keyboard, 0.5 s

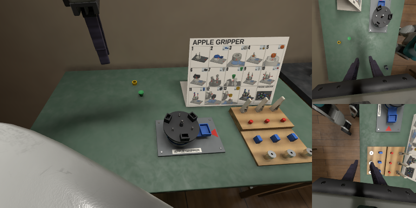R 419 312 131, 0 100 -1, 8 1 100, 47. L -149 204 363, 0 100 0, 25 0 -97, 39. Base. Camera 511, 0 76 66, 100 0 0

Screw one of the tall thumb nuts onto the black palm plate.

R> a17 f93 w42 q27
